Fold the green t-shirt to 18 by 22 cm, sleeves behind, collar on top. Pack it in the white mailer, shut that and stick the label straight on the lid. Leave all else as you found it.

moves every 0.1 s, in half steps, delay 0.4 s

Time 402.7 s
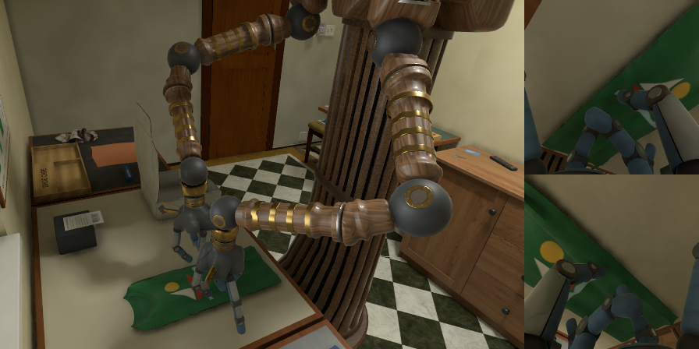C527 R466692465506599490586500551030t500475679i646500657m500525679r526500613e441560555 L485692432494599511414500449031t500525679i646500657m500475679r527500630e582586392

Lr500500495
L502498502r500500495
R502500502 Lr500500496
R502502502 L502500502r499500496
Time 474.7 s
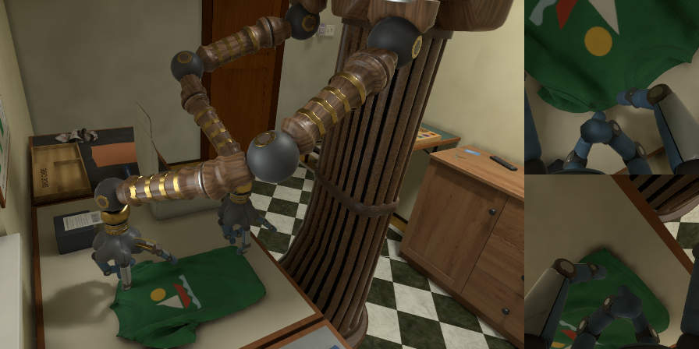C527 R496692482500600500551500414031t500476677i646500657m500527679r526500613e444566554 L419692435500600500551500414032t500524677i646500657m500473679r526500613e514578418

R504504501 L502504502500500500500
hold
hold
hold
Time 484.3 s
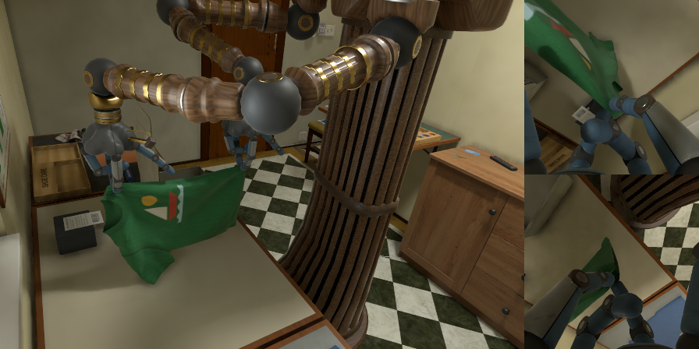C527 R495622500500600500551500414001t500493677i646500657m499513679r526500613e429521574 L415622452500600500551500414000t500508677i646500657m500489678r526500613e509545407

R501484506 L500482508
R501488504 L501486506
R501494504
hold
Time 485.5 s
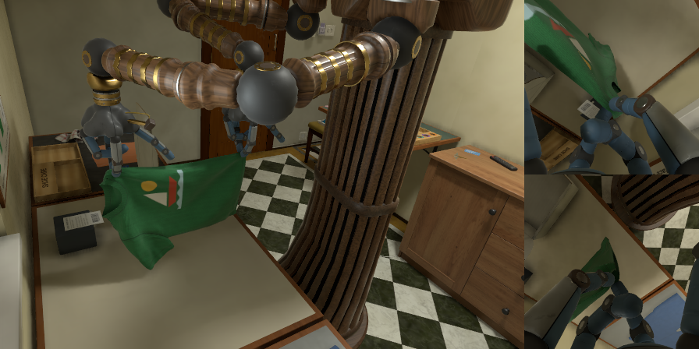C527 R494614503500600501551501414001t500493677i646500657m499513679r526500613e429516578 L414614455500600500551500414000t500508677i646500657m500489678r526500613e507542407

hold
hold
hold
hold
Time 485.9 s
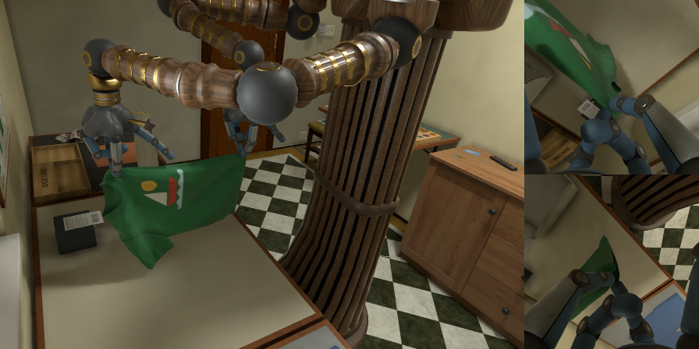C527 R494614502500600501551501414001t500493677i646500657m499513679r526500613e429516577 L414614455500600500551500414000t500508677i646500657m500489678r526500613e507542407

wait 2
R501500506e499496508 L499496506
R498498512e497492516 L496496511
R492496519 L492494519
R489494524 L489494524500498500500
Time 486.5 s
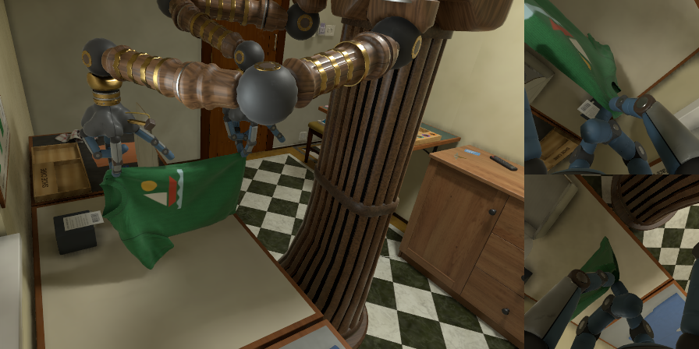C527 R494614502500600501551501414001t500493677i646500657m499513679r526500613e429516577 L414614455500600500551500414000t500508677i646500657m500489678r526500613e507542407

R487494528 L489494526
R487494528 L488494528
R487494528 L487492528e477494526
R489494526 L487492526e477488524
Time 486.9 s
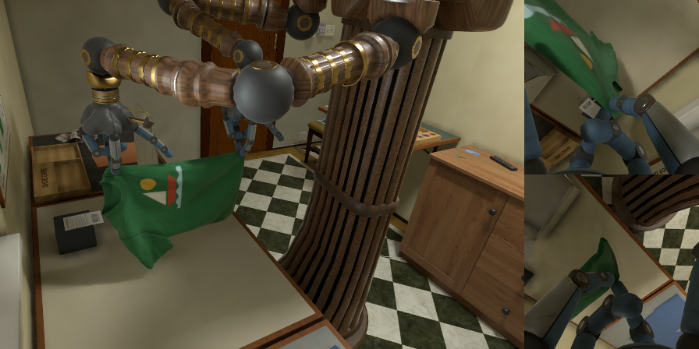C527 R493613506500600501551501414001t500493677i646500657m499513679r526500613e428515582 L412614458500600500551500414000t500508677i646500657m500489678r526500613e505542410

R489496526 L489492526e477496526
R489496526 L489494526e479502526
R487494526 L487492528e478500528
R487494528 L487492526e479496526
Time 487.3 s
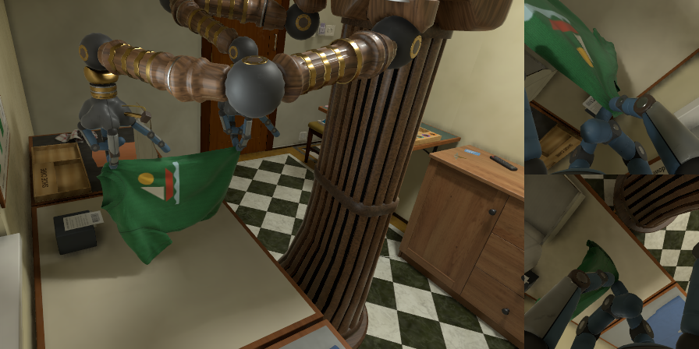C527 R489612512500600500551500414001t500493677i646500657m499513679r526500613e428513589 L409613464500600500551500414000t500508677i646500657m500489678r526500613e500540414

R487494528 L489492526
R489494526 L489494526
R489494524 L489492524
R490496522e501490535 L490492522
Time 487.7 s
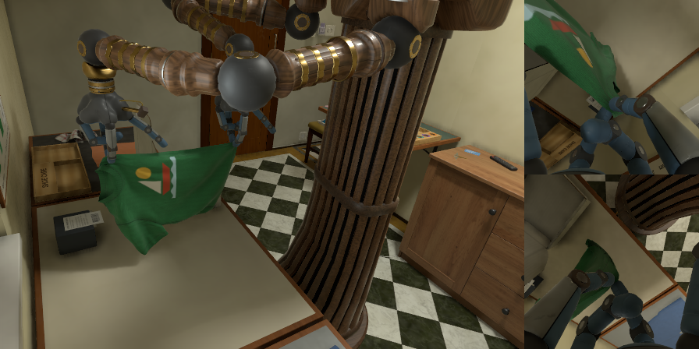C527 R486611517500600500551500414001t500493677i646500657m499513679r526500613e428512597 L405611470500600500551500414000t500508677i646500657m500489678r526500613e497540419

R493496517e501490529 L493494517
R498496512500500500500e503496519 L496496511
R501498504 L499498504
hold
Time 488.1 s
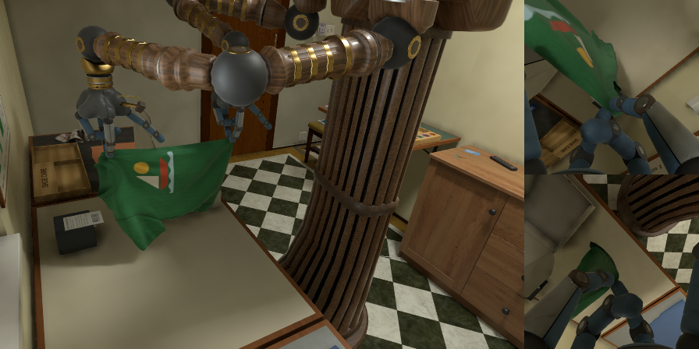C527 R483611523500600500551500414001t500493677i646500657m499513679r526500613e428510605 L402610475500600500552500414000t500508677i646500657m500489678r526500613e493539424

hold
hold
hold
L504498501
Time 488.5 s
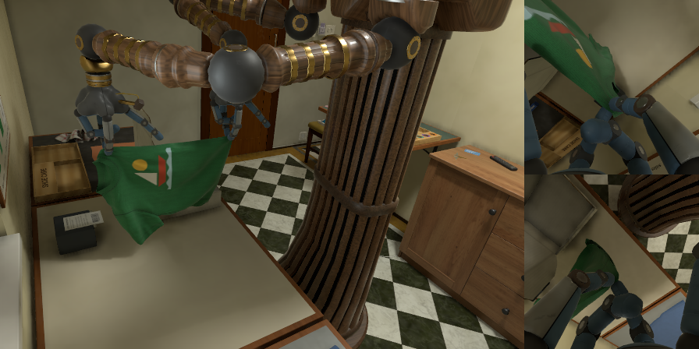C527 R482610525500600500551500414001t500493677i646500657m499513679r526500613e428509608 L401610477500600500551500414000t500508677i646500657m500489678r526500613e492539425

hold
L504498499
hold
R504498499 L504498499
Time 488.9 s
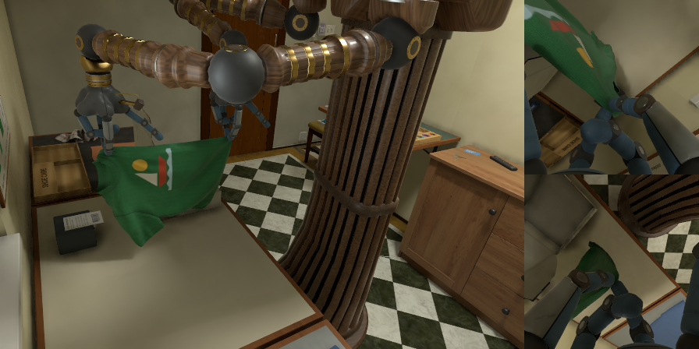C527 R482610524500600500551500414001t500493677i646500657m499513679r526500613e428509607 L401610477500600500551500414000t500508677i646500657m500489678r526500613e492539425

hold
hold
hold
hold
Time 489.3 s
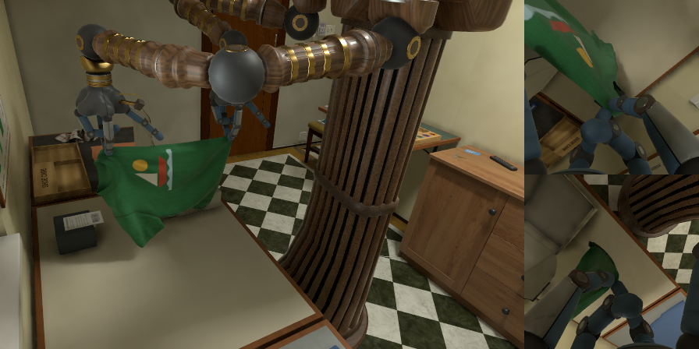C527 R482610524500600500551500414001t500493677i646500657m499513679r526500613e428509607 L401610477500600500551500414000t500508677i646500657m500489678r526500613e492539425

R505502497 L505502497
R507506493 L507506493
R509510487 L510510488
R511512486498500502500 L511512486
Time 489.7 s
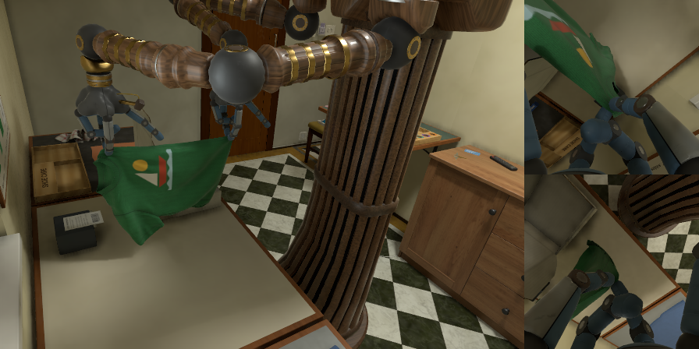C527 R482610524500600500551500414001t500493677i646500657m499513679r526500613e428509607 L402610477500600500551500414000t500508677i646500657m500489678r526500613e492539425

R514516482 L513514484
R514518480 L516516483502502500500
R514520478 L516522479
R517524475502500500500 L517524475502500500500e515512485
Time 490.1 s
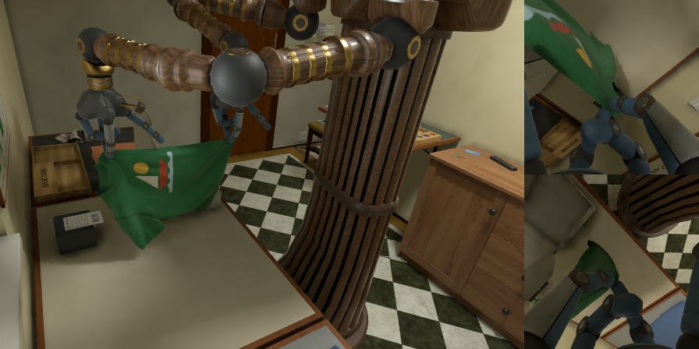C527 R483612522500600500551500414001t500493677i646500657m499513679r526500613e428511604 L403613474500600500552500414000t500508677i646500657m500489678r526500613e494541423

R519528473504500501500 L517526473502500502500
R520530469504500503500 L520530469504500503500
R522534470 L522534470
R522534468504500503500e502524445 L522534468504500503500
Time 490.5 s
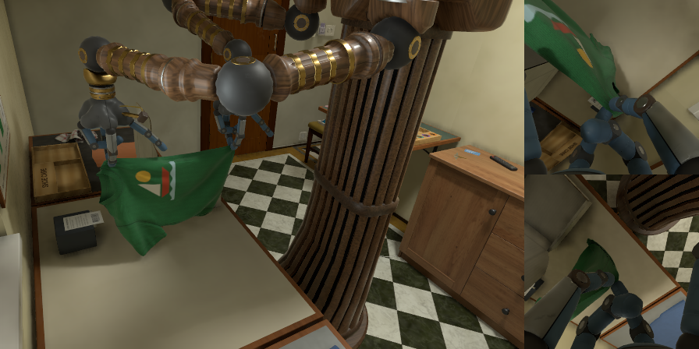C527 R486617517500600500551500414001t500493677i646500657m499513679r526500613e427516596 L406618470500600501551501414000t500508677i646500657m500488678r526500613e498544419

R522534470504500503500e508522438 L522534470504500503500
R520534469504500503500 L522534470504500503500
R520534469502500502500 L520532469504500503500
R522536472502500502500 L522536470504500501500
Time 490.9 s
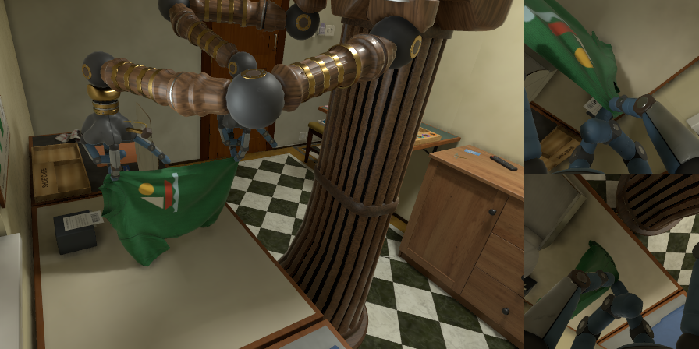C527 R490625510498600503551503414001t500493677i646500657m499513679r526500613e428522583 L410625463498600503551504414000t500508677i646500657m500488678r526500613e504549412

R520534469504500503500 L520536471504500503500e523520484
R522534470504500503500 L520534469504500503500
R522534472 L522534470504498503500
R520534471502498502500 L522536472504500503500
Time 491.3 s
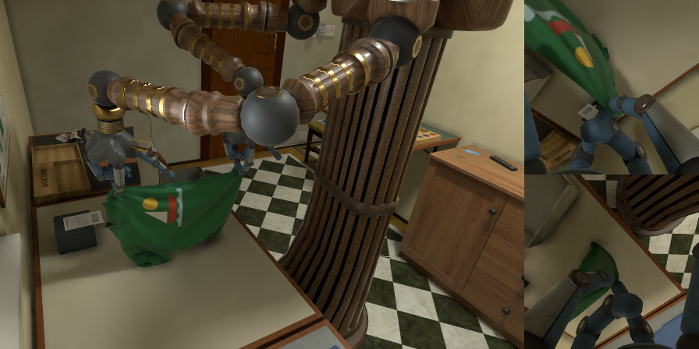C527 R494633503496600506551507414001t500493677i646500657m499513679r526500613e430528571 L414633456497600506551507414000t500508677i646500657m500488678r526500613e511554407

R520536471504500503500e519524453 L520534471504500503500
R520536471504500503500e522522451 L520534471
R520536471502500502500 L520534471502500502500
R520534471502500502500 L519536473504500503500
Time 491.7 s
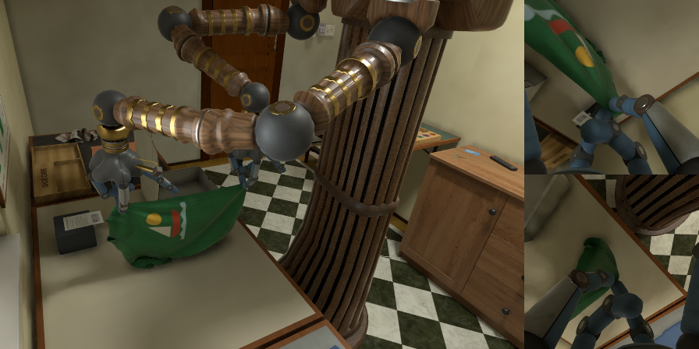C527 R498641496495600508551510415001t500493677i646500657m499513679r526500613e434535559 L418642449495599509551511414000t500508677i646500657m500488678r526500613e518559403

R519534473502500502500 L519536473504500503500
R519536473502500502500 L520534471504500503500e522518494
R520536471502500502500 L522534472e522516494
R522536472504500503500 L520534471504500503500e521520496
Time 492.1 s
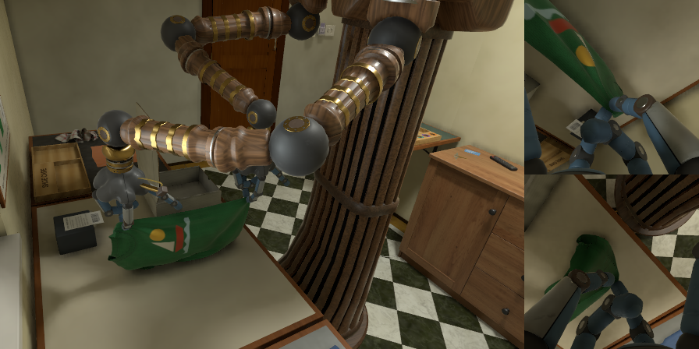C527 R503649489493599511551513415001t500493677i646500657m499513679r526500613e439541549 L422650442493599512550514415000t500508677i646500657m500488678r526500613e525565400

R520534471504500503500 L519536473504500503500
R520536471502500502500 L520536471504500503500
R519536473504500503500 L519538473504500503500
R519538475504500503500e536522460 L520536471504498503500
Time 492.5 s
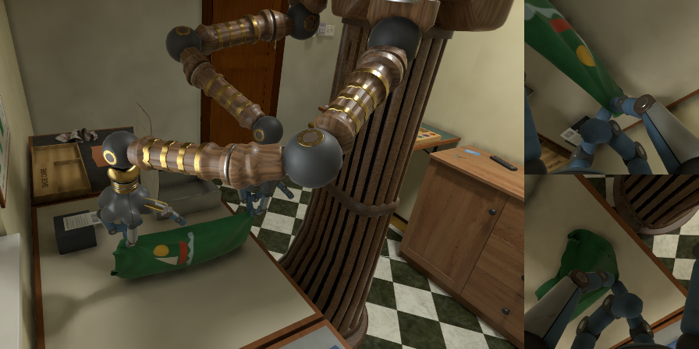C527 R507658482491599514550517415001t500493677i646500657m499513679r526500613e445547539 L426658435492599515550517415000t500508677i646500657m500488678r526500613e532569398

R517538473504500503500 L519538473506500503500
R519538473504500503500 L519538473506500503500
R519538473504498503500 L519538475504500503500
R519538473503498505500 L519538473504500503500
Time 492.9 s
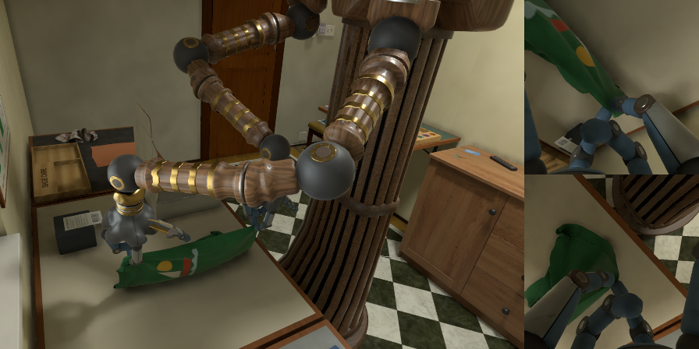C527 R511666476489598518550521416001t500493677i646500657m499513679r526500613e453553531 L430667429490598518550521416000t500508677i646500657m500488678r526500613e538574397

R519538473503500505500 L519536473503500505500e516518503
R519536473504500503500 L519536473503500505500e514516503
R519534473504500503500 L520534469504500503500
R518532471502500502500 L520532471506498503500
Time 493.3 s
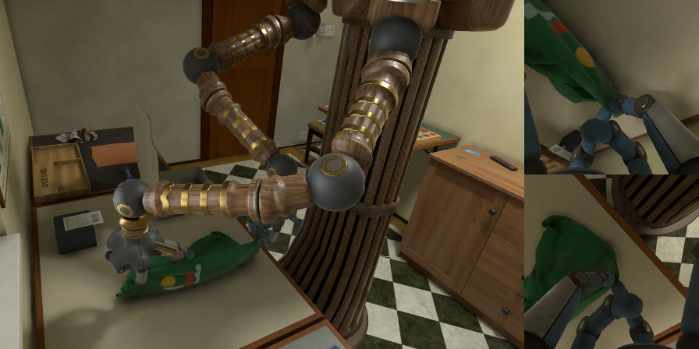C527 R514675469487597522550525417001t500493677i646500657m499513679r526500613e462559523 L434676422488597522549525417000t500508677i646500657m500488678r526500613e543579398

R520530469502500502500e551520467 L520530471506498503500
R522528468503500505500 L522528468504500503500
R523526466503500505500 L523526466504500503500
R522524468502500502500 L522522468504500503500
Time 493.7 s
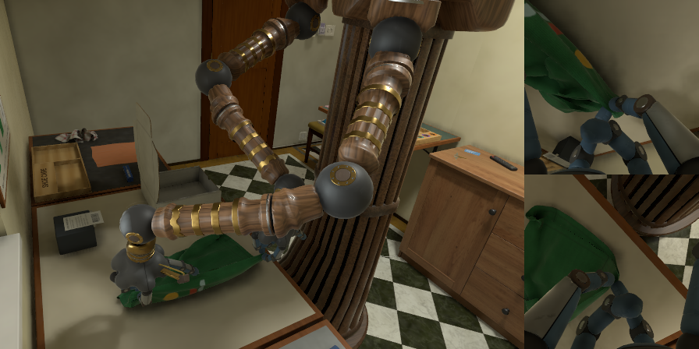C527 R518684463485596525549529418001t500493677i646500657m499513679r526500613e472565516 L438684415485596526549530418000t500508677i646500657m500488678r526500613e548583398

R520520469502500502500 L520518469504500503500
R519518473502500502500 L519516473
R517514475502500502500 L517514477502500502500e500504502
R515512476 L517512477502500502500e500502502
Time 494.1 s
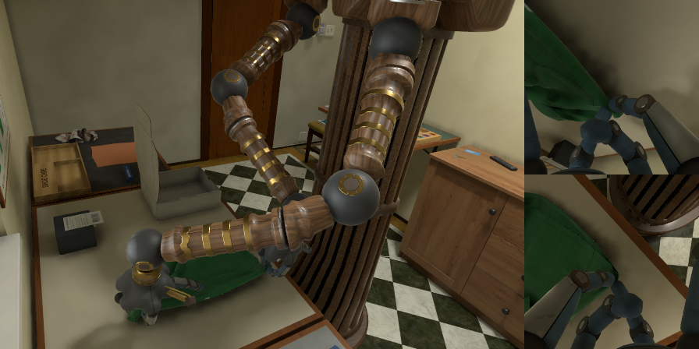C527 R523690455483594529548533419001t500493677i646500657m499513679r526500613e485569509 L443690408483594529548534419000t500508677i646500657m500488678r526500613e552587399

R514510480500498502500 L514508478502500502500e497504504
R513508486502500502500 L513506484e497504504
R510504490 L510504490502500500500
R505502493 L508502491
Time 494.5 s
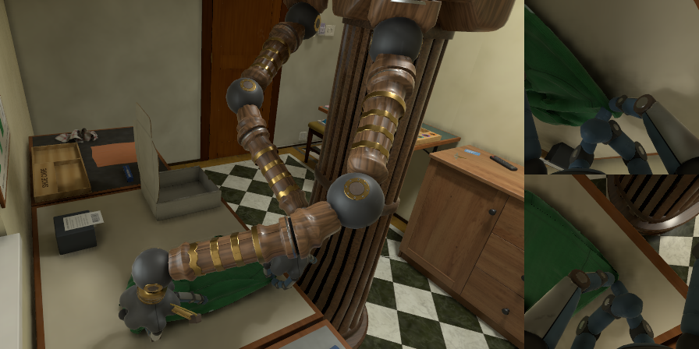C527 R527694448482593531547536420001t500493677i646500657m499513679r526500613e497573505 L446694402482593531548536420000t500508677i646500657m500488678r526500613e554588399

R503500496
L502498502
hold
hold
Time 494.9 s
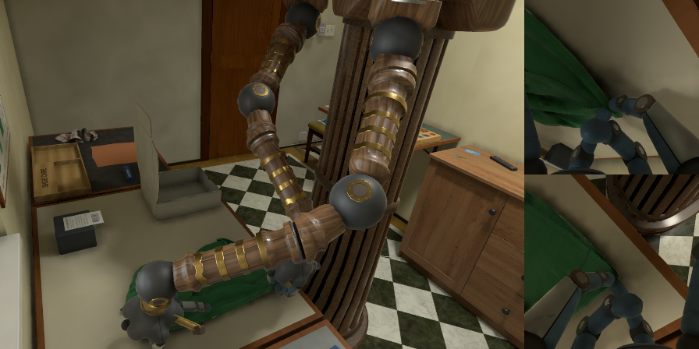C527 R528695445481593532547537420001t500493677i646500657m499513679r526500613e503574503 L448696398481593533547538420000t500508677i646500657m500488678r526500613e555589399

hold
hold
R499498504 L499496504
hold
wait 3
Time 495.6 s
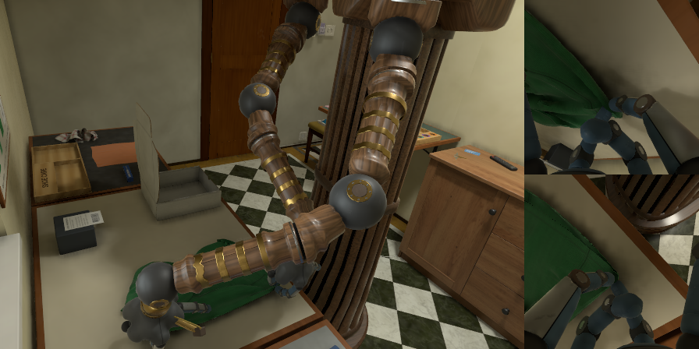C527 R529695445481593532547537420001t500493677i646500657m499513679r526500613e503574503 L449696398481593533547538420000t500508677i646500657m500488678r526500613e555589399

hold
hold
hold
hold
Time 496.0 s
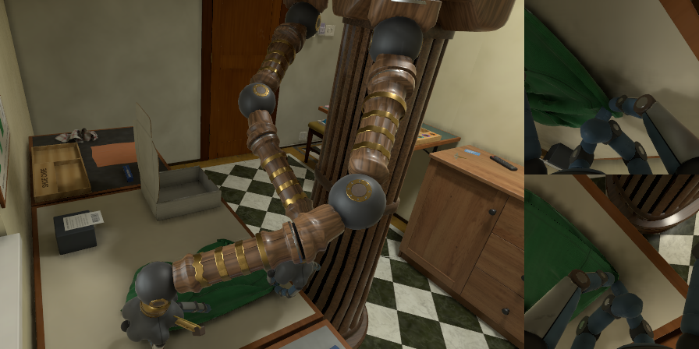C527 R528695445481593532547537420001t500493677i646500657m499513679r526500613e503574503 L448696398481593533547538420000t500508677i646500657m500488678r526500613e555589399

Rt500489503m501506501
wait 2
Rt500489502m500506501
Rt500490501m500506500
Rt500493500m500506500
Rt500499499m500505500
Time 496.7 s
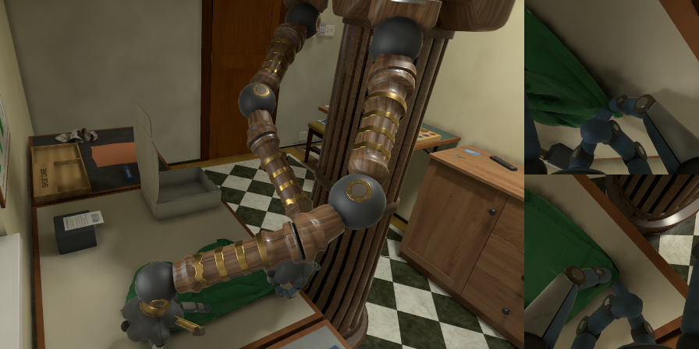C527 R528695445481593532547537420015t500483680i646500657m500517679r526500613e503574503 L448696398481593533547538420000t500508677i646500657m500488678r526500613e555589399

Rt500503497
Rt500504497
Rt500504497
hold
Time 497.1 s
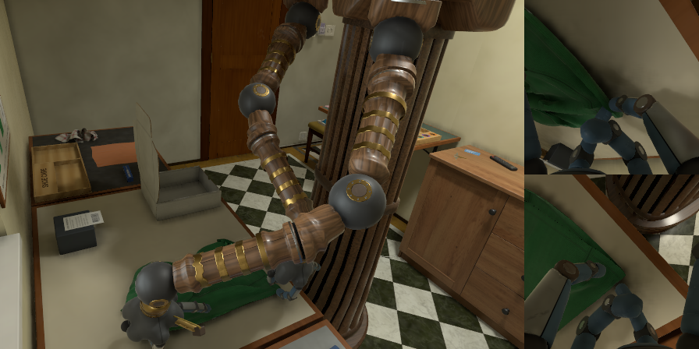C527 R528695445481593532547537420030t500474680i646500657m500524679r526500613e503574503 L448696398481593533547538420000t500508677i646500657m500488678r526500613e555589399

Rt500501499
Lt500511502m500494500
hold
hold
Lt500510501m500494500
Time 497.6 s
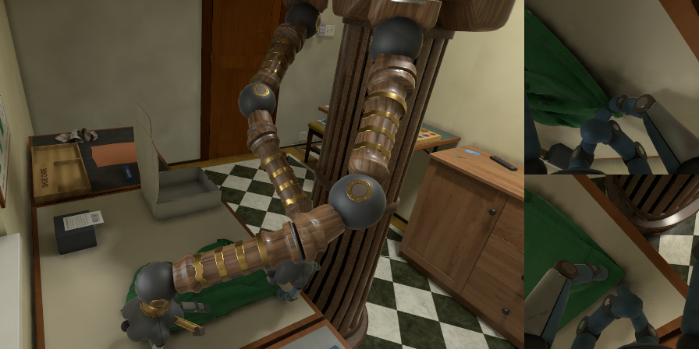C527 R528695445481593532547537420026t500479676i646500657m500525679r526500613e503574503 L448696398481593533547538420000t500508677i646500657m500488678r526500613e555589399

Lm500494500
Lt500504499m500493501
Lt500498497
Lm500496501
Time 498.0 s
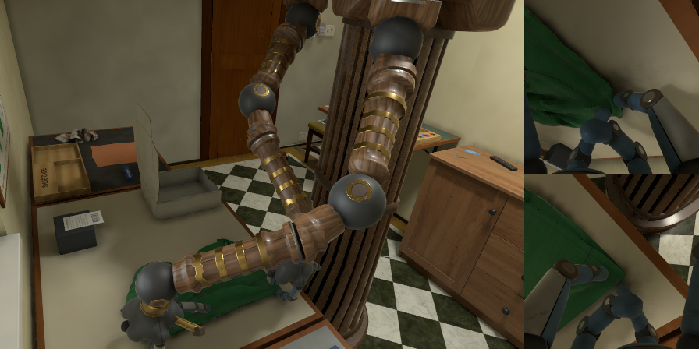C527 R528695445481593532547537420026t500479676i646500657m500525679r526500613e503574503 L448696398481593533547538420017t500520679i646500657m500483678r526500613e555589399

hold
hold
hold
R502490502 L502492500
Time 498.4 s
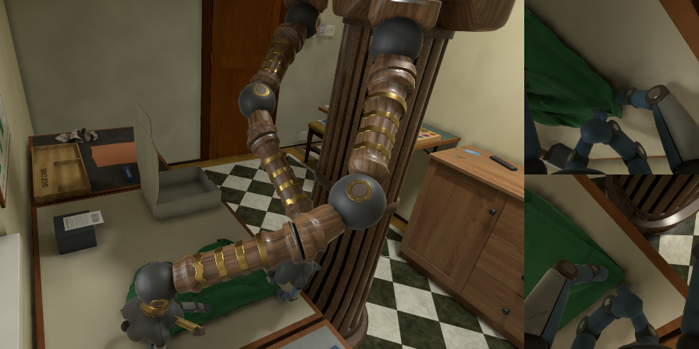C527 R528695445481593532547537420026t500479676i646500657m500525679r526500613e503574503 L448696398481593533547538420026t500521676i646500657m500476679r526500613e555589399

R502480502498498500500 L502486498498500500500
R502472500496500497500 L502480498496500499500
R504466501496500497500e478478498 L504476499
R504460501494500497500e472472497 L505470497496500497500
R502456502495500495500 L505464497494500497500
R499452506495500495500 L502460498494500497500
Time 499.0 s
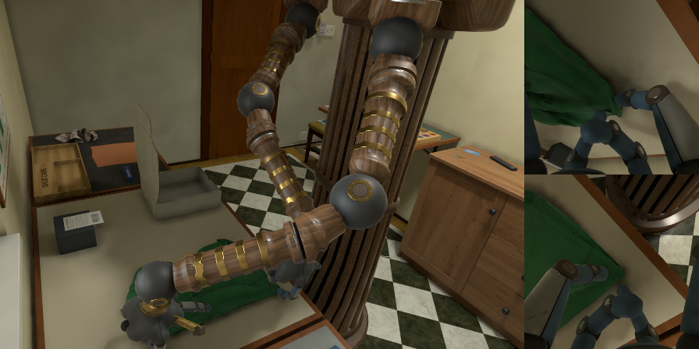C527 R529693445481593531548536420026t500479676i646500657m500525679r526500613e500572503 L448694398481593532547537420026t500521676i646500657m500475679r526500613e556588398

R496452509493500495500 L502460500494500497500
R490456519493500495500 L503460505494500497500e497474485
R486458530493500495500 L503458507493500497500
R481458537493500495500e438472529 L502458511493500495500
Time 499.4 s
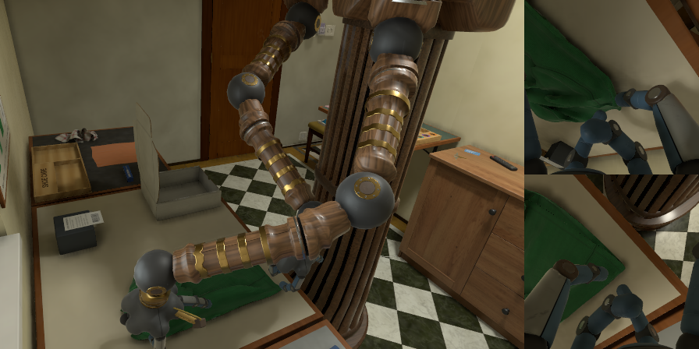C527 R529684445484595527549531419026t500479676i646500657m500525679r526500613e491566504 L449688396483594528548533419026t500521676i646500657m500475679r526500613e558584395

R477462545493500495500 L503460517493500495500
R475462548493502495500 L504460523493500495500
R472464552495502495500 L505460525493500497500
R471466554495500495500e440476548 L507460528493502495500
